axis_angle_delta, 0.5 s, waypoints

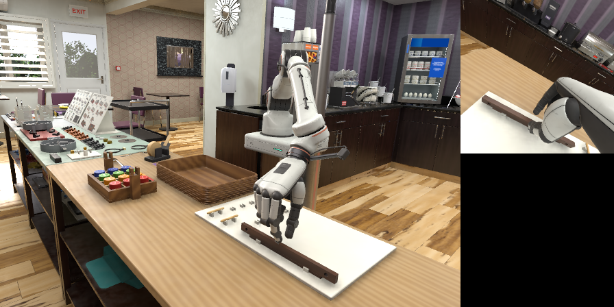R 701 525 852, 5 13 -99, 99 -10 4, 7, tips 21 46 176, 22 87 178, 9 62 106, -14 57 94, -31 55 84. Base. Camera 1314 938 1248, -68 -69 -25, -72 70 3

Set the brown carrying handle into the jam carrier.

position: -0.1 0.0 -2.4; rotation: -0.10 0.11 -0.99 0.5; gripper: 0.7; thumb: 0.0 0.0 0.0; index: 0.0 0.0 0.0; middle: 0.0 0.0 0.0; ring: 0.0 0.0 0.0; little: 0.0 0.0 0.0
base: 0.0 0.0 0.0
